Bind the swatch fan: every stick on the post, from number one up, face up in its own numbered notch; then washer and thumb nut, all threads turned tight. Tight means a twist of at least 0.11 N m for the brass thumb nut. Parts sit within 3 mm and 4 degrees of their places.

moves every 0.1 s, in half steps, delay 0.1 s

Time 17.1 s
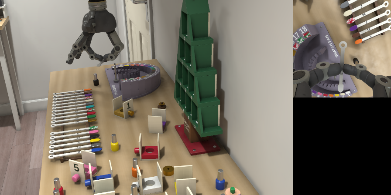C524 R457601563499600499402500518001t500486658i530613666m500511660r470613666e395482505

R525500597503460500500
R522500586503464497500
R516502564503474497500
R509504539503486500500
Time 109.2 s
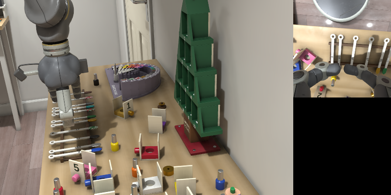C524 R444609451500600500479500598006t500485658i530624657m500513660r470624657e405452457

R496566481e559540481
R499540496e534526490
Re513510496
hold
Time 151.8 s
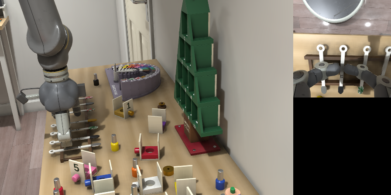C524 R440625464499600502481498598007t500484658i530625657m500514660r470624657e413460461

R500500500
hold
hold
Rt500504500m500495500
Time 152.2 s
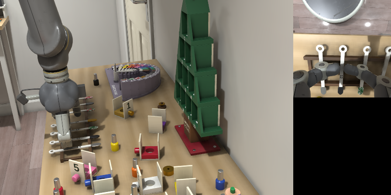C524 R440625464500600502481498598007t500484658i530625657m500514660r470624657e413460461

Rt500505500
Rt500505500m500495500
Rt500501500m500499500
Rt500500499i500498502m500498498r500499502
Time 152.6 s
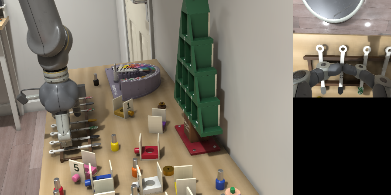C524 R440625464500600502481497598000t500487659i530625657m500511661r470624657e413460461

R500494500i500497503r500498502
R500486500i500496503r500496504
R500474500i500498501r500496503
R500468500
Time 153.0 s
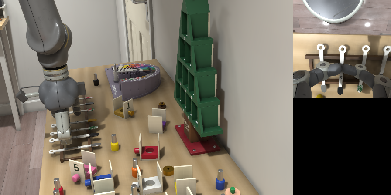C524 R440621464500600503481497598001t500486658i530620660m500510660r470621660e410458461

R499478501i500499501r500498501
R500494500
hold
hold
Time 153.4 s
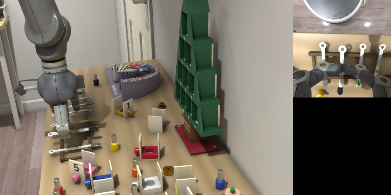C524 R440619464500600502482497598001t500486658i530620661m500510660r470619661e408456462

R501478507t500502499i500499501m500498499r500500501
R505454520500502500500t500502498i500495503m500496498r500497503
R514432544500506500500i500494505r500493505
R523422572500508500500t500503498i500493505r500494504
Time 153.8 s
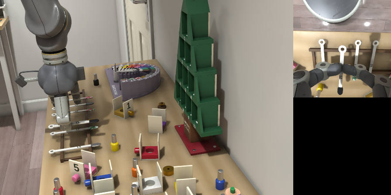C524 R441610469500600503484497599001t500486658i530616664m500510660r470616664e400451464

R535440599497512500500i500492505r500494504
R541470617497514500500i500496503r500493505
R542492627499514501500i500495503
R542498627500514500500
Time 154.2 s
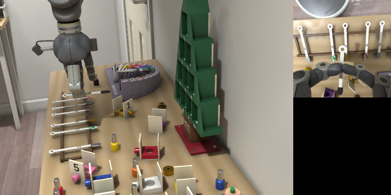C524 R449601494500600502493498600001t500486658i530609669m500510660r470608669e392453478

R541500626500514500500
R541500626500514500500
R542500627501514499500
R544500626500514497500
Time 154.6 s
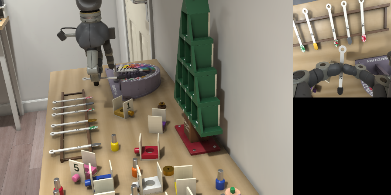C524 R457601518499600501503499600001t500486658i530606671m500510660r470607670e392461489

R542500625500514500500
R541500626501514499500e511576556
R540502619501514499500e512582551
R537502610501512499500
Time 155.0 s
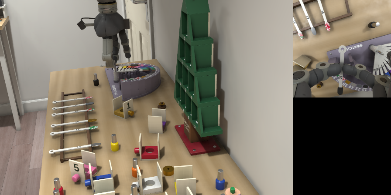C524 R467601546500600500515500599001t500486658i530606671m500510660r470607670e395477502

R534508595501510499500
R529516575501508499500
R520522547501506499500
R511524523
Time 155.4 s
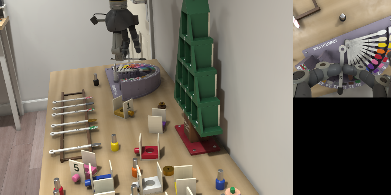C524 R473604567500600498523502597001t500486658i530606671m500510660r470607670e401500510

R507520507
R503516500
R501514499503500500500
R501510499
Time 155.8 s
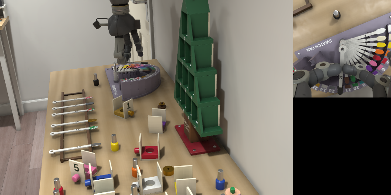C524 R474608568500600500523500597001t500486658i530606671m500510660r470607670e402503511

R501508499
R500506500
R500504500
hold
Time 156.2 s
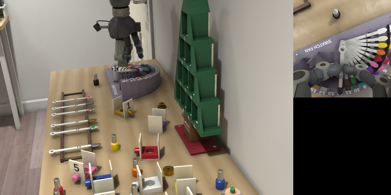C524 R474609568500600500523500597001t500486658i530606671m500510660r470607670e402503511

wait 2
R500500500
R500502500
hold
R500502500
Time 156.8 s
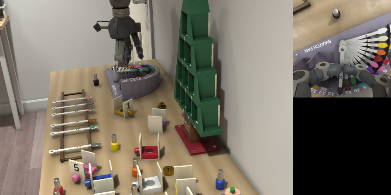C524 R474610568500600500523500597001t500486658i530606671m500510660r470607670e402504511

R500504500
R500504500
R500504500
R500504500
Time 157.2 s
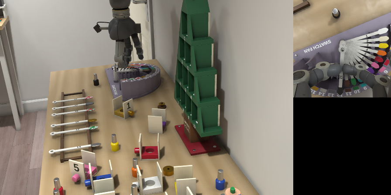C524 R474611568500600500523500597001t500486658i530606671m500510660r470607670e402504511

hold
hold
hold
R499506499
R499512499
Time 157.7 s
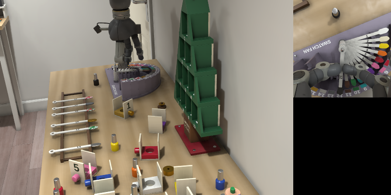C524 R474611568500600500523500597001t500486658i530606671m500510660r470607670e403505511

R500516500
R500514500
R500510500
R500506500
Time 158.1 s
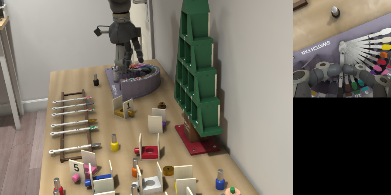C524 R474614568500600500523500597001t500486658i530606671m500510660r470607670e403506511

R501506499
R501504499
R500502500
hold
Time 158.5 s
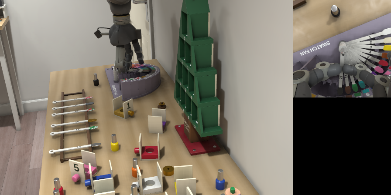C524 R474616568500600500523500597001t500486658i530606671m500510660r470607670e403507511

hold
hold
Rt500501499m500498499r500499500
Rt500500499m500499500r500501500
R500500500500502500500t500498500m500502500r500501500
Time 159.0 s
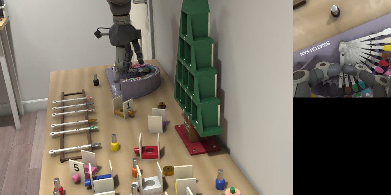C524 R474616568500600500523500597001t500486658i530606671m500510660r470606671e403507511

R500496500t500497500m500503500
R500478500t500498500r500499500
R499458499i500508495m500502500r500507495
R495444494i500513491r500510492
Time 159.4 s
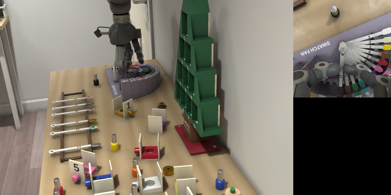C524 R474612568500600500524500597006t500484658i530606671m500513660r470607671e402504511

R488444484500496500500i500514490r500513490
R471464466500492500500i500511492r500511492e469436496
R452488449499486501500i500507494r500508494
R439498434499482501500
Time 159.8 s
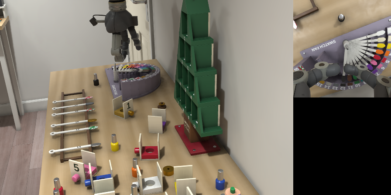C524 R469603562500600501519499598006t500484657i530623659m500513660r470621660e396489509

R432498424500480500500i500502498r500502498
R425498417499480499500
R421500412497478500500i500503497
R418502412497476503500i500505496r500504497e466432461
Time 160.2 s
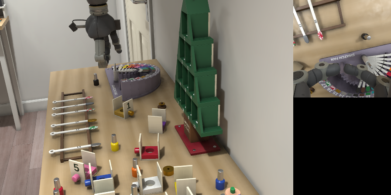C524 R453603545501600501504499600006t500484657i530621660m500513660r470622660e387470501

R421502410497478503500e467438459
R425508414499480501500i500503497r500503497e474448461
R429520421499480501500
R444548437499484501500
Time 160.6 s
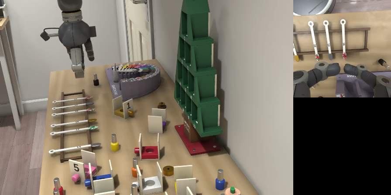C524 R438604528501600501488499599006t500484657i530625657m500513660r470625657e382460494

R461576455499488501500
R478576474
R492558491499498501500
R499532499
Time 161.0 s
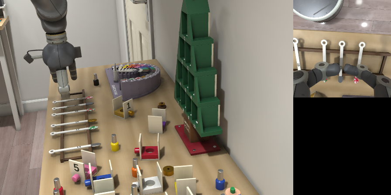C524 R429619517500600500479500598006t500484657i530625657m500513660r470625656e388464494

hold
R500500500
hold
hold
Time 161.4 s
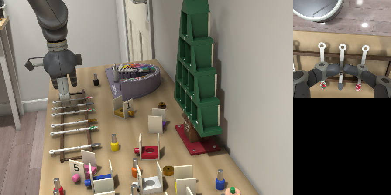C524 R429622517500600500478500598006t500484657i530625657m500513660r470625656e389465495

R500506500503500500500
R500512500506500500500
R500514497
R501512499
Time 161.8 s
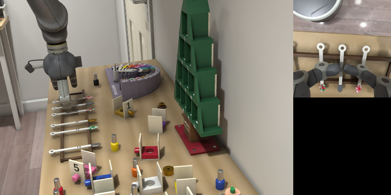C524 R429624517500600503478497598006t500484657i530625657m500513660r470625656e392465494

R499508501
hold
hold
Rt500502501m500497500
Rt500505501m500495500
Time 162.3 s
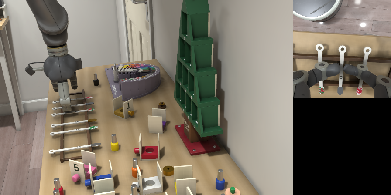C524 R429625517500600503478497598006t500484657i530625657m500513660r470625656e393466494

Rt500505500m500495500
Rt500505500m500495500
Rt500500499i500499501m500498498r500499501
Ri500497502r500497503
